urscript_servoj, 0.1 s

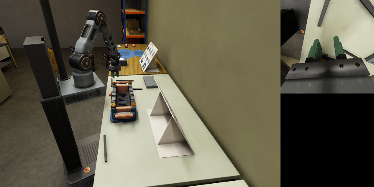R joints -28 30 127 8 26 -83, 357 171 113, -7 3 -100, 97 24 -6, 34. Torso joints 579. Base. Camera -77 -1053 682, 43 74 -51, 87 -49 2
servoj([-0.4917, 0.5213, 2.2214, 0.1340, 0.4495, -1.4422])
rq_move(163)
set_torso([0.579])
set_base([0.000, 0.000, 0.0000])

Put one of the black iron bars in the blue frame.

servoj([-0.5574, 0.5623, 2.1862, 0.1219, 0.4260, -1.2001])
set_base([0.000, 0.000, -0.0003])
